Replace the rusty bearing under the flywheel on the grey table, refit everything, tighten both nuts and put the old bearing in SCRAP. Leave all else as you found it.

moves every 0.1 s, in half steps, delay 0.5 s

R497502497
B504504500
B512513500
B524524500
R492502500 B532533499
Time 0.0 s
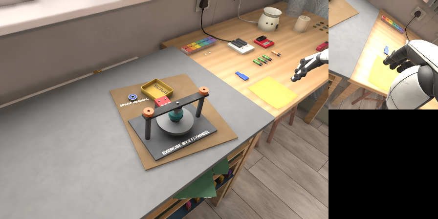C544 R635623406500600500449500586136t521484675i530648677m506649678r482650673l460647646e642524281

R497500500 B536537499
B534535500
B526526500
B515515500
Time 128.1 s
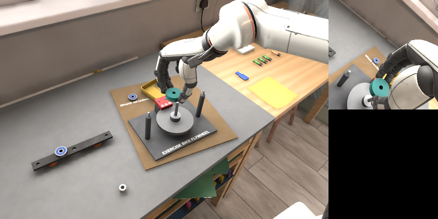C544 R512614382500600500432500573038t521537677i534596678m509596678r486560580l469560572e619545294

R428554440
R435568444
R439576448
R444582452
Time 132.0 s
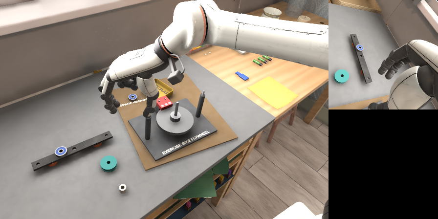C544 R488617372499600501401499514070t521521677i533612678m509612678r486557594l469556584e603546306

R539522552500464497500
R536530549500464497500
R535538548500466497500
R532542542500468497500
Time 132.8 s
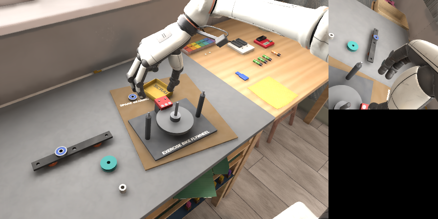C544 R505622396498600501408499461070t521521677i533612678m509612678r486557594l469556584e594553326

hold
hold
hold
R500512497t500505500i500495500m500495500
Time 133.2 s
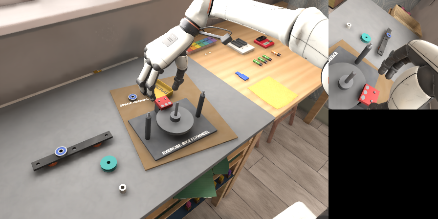C544 R509629403499600500416499446070t521521677i533612678m509612678r486557594l469556584e590557335

R500524497
R500540497t500505500i500494500m500495500
R499550499t500504500i500494500m500495500
R500544497500502500500t500504500i500494500m500495500
R500530497t500504500i500494500m500495500
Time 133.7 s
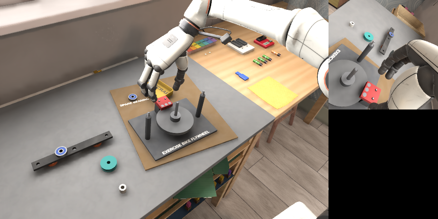C544 R510630403500600501416500445070t521521677i533612678m509612678r486557594l469556584e590558335

R500512497t500504500i500494500m500495500
Rt500504500i500494500m500495500
R500502497500498500500t500504500i500493500m500495500
Rt500505500i500498500m500495500
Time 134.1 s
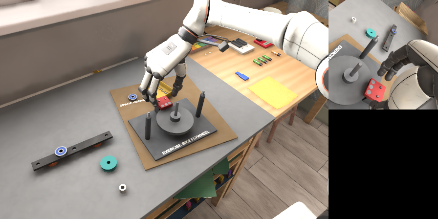C544 R510638403500600500416501446056t521527677i533604678m509605678r486557594l469556584e589558336

R500502497500500500500t500505500i500499499m500500499
Rt500503499i500495499m500498499
Rt500509498i499491498m500495498r500500497l501500498
Rt501514497i499488498m500491498r500500496l501501496
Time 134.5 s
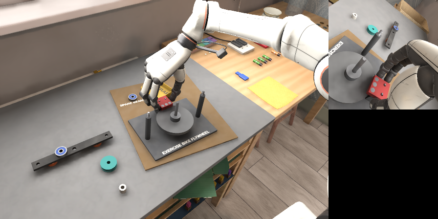C544 R510641403500600500416500446045t522531677i533597679m509599678r486557594l469556584e589558337

Rt501516497r500500496
Rr500500496l501501496
R501498499r500500496l501501497
R500488497r500500496l501501497
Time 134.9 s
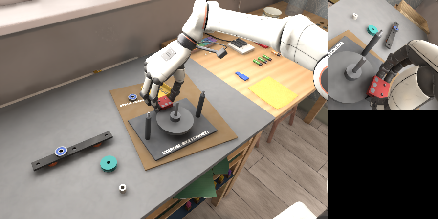C544 R510641403500600500416500446042t522534677i534596679m509598678r486557594l469556584e589559337

R500472497r499501496l500501497
R497450494
R490440493500502500500r500501496l500500497
R467456486500508500500t502516496r500501496l500501497
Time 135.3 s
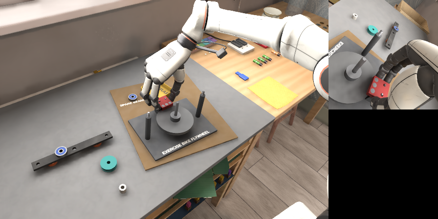C544 R510641403500600500416500446040t521534677i534595679m509597678r486557589l470557579e589559337

R444482479500516500500
R419506470500522500500
R402518465500526500500r499502498l500501499
R396524462501528501500
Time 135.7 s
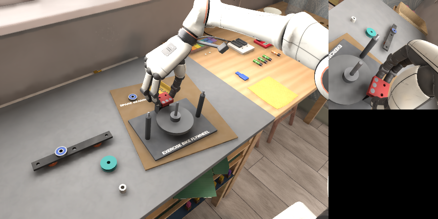C544 R509633403500600500416500446040t521534677i534595679m509596678r486558584l470558576e590558335

R393522463501528501500
R393520463503528503500
R392522461503530503500
R393522460502530504500
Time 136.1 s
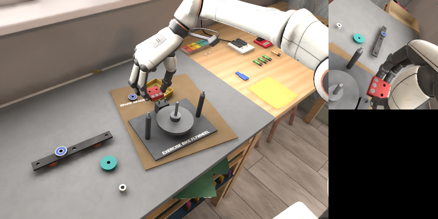C544 R496630399501600499410500457040t521534676i534595679m509596678r486559581l469559573e585558333

R392524461502528504500
R393524463502528504500
R392524461503528503500
R393522463503528503500
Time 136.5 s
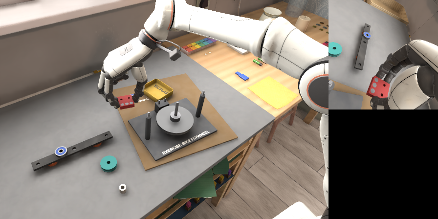C544 R473634392502600500403502477040t521534676i534595679m509596678r485560580l469560572e577561331

R393524463502528504500
R409530469502524504500
R429540474503520503500
R458550484503512503500
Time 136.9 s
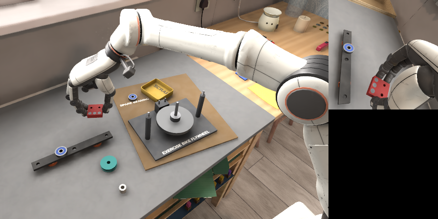C544 R450639384502600499400502499040t521534676i534595679m509596678r485560580l469560572e566567329

R483556492
R497544497
R500528497
hold
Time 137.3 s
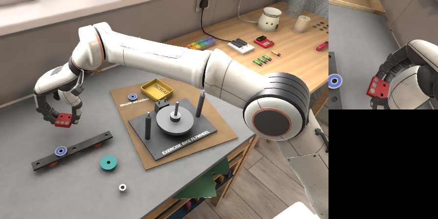C544 R430644378501600499402502518040t521534676i534595679m509596678r485560580l469560572e553577327

hold
hold
Rt503516497i498490497m499493497r500501499
R500504497
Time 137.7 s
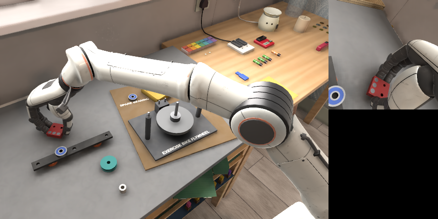C544 R426653377501600500402501521040t522534676i534595679m509596678r485560580l469560572e552578327

hold
hold
Rt501512498i499493498m500496499
R500504497500498500500t500504500i500498500m500499500
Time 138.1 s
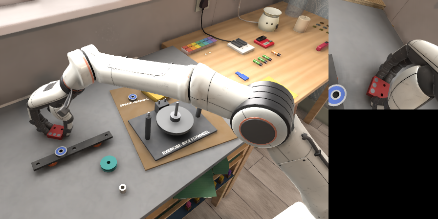C544 R426654377500600500402500521040t522534676i534595679m509596678r486560579l469560572e552578327

Rt500499500i500501500m500501500
Rt500499500i500501500m500501500
R503504497500498500500t500498500i500502500m500502500
R503500497t500497500i500502500m500502500
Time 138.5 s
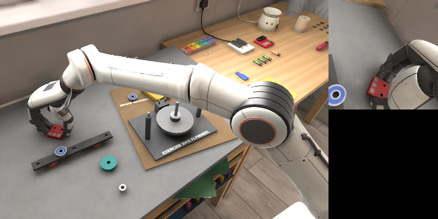C544 R426654377500600500402500521040t522533677i533595678m509596677r486561579l469560572e552578327

R500490497t500494500i500507500m500506500r500499502l500499502
R501474499t499489500i500513500m500511500l501497506
R513452498503504500500t499489500i500515500m500513500r500497509l500498505
R530438500503510500500t499493500i500510499r500498506l501497507
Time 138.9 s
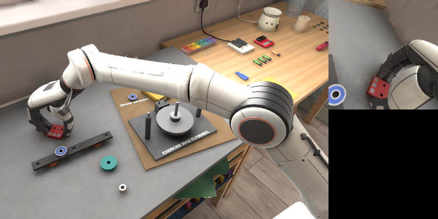C544 R426654377500600500402500520044t522532677i534597679m509598678r486561579l469560572e552578328

R557440503500514500500r500499504l500500504
R580450508499516499500r500498504l501500502
R594456510499518499500m500501500r500498504l501500502
R598458508501518499500r500499504l501500502
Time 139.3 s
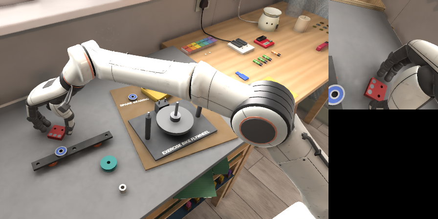C544 R427648377500600500402500520066t521522677i534609679m509608678r486559583l469557577e553576327

R598458508501518499500r500500503l500500502
R598458508500520497500r500501502l500500502
R600458509500520494500r500501502
R600458509500520494500i500499500l501499501
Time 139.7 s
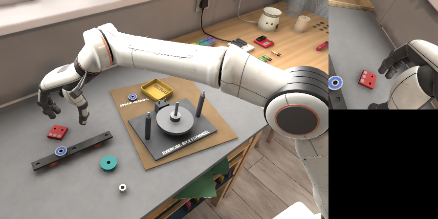C544 R443636379499600500405499532073t521519677i534614678m509613678r486556590l469557581e567563322

R597462510500518497500l501499501
R600466509500518497500
R604474511500520497500
R604482511500520494500
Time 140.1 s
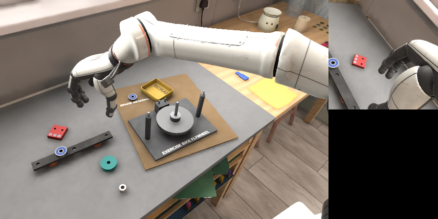C544 R465627381498600500411499546073t521519677i534614678m509613678r486556593l469557584e585552315

R605492509500518494500
R605498509500518497500
R600502509500518497500
R590502509501516496500
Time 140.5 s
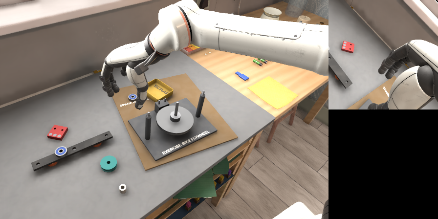C544 R487619384498600500419498558073t521519677i534613678m509613678r486557594l470556585e602547306

R565502505500512494500
R541500502498508496500
R517502499
R504502498
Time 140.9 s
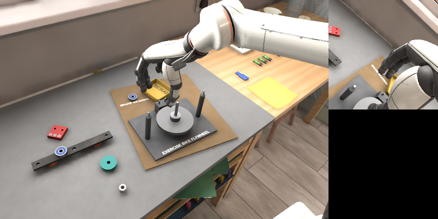C544 R509618387498600500427498569073t521519677i534613678m509613678r486557594l470556585e615545296

hold
R497502497501500499500
hold
hold
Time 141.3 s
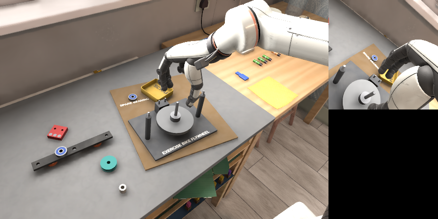C544 R520618388499600500432500573073t521519677i534613678m509613678r486557594l470556585e620546292

hold
hold
R498500496
hold
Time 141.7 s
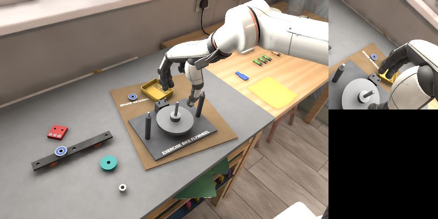C544 R520618388500600500432500573073t521519677i534613678m509613678r486557594l470556585e619546292

R498500496
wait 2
R498514496t500503500i500497500m500497500
R498530496t500505500i500495500m500495500
R498556496
R498576496t500505500i500496500m500495500
R498584496t500504500i500496500m500495500
R498576496t500504500i500496500m500495500
R498556496t500504500i500496500m500495500
